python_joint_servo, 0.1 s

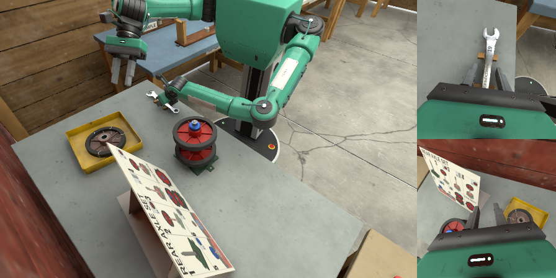R joints 98 29 -78 86 -110 71 38, 763 -76 356, 64 27 -72, 37 -93 -1, 33. L joints 66 5 -88 90 -101 50 -19, 473 -237 20, -11 -66 -75, -99 16 1, 44. Torso joints 586. Base. Camera 1113 488 764, -56 -39 -73, -59 81 2
right.servo_j([1.711, 0.500, -1.353, 1.508, -1.924, 1.237, 0.666])
right.gripper.move(0.033)
left.servo_j([1.154, 0.093, -1.527, 1.572, -1.758, 0.874, -0.339])
left.gripper.move(0.044)
torso.move(0.586)
base.move(0.000, 0.000, 0.000)

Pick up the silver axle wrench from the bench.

left.servo_j([1.153, 0.094, -1.527, 1.574, -1.759, 0.872, -0.340])
left.gripper.move(0.008)
